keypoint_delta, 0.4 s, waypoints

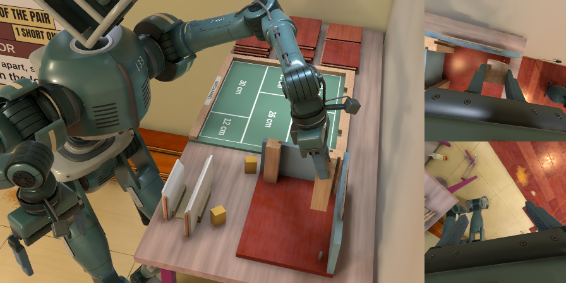R -288 773 610, 0 100 0, -65 0 -76, 110. L 240 756 812, 33 94 -10, -26 -1 -97, 35. Base. Camera 1012, 0 65 76, 100 0 0

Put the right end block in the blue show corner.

R500500500501499500501500500 L502570453509500535491500468
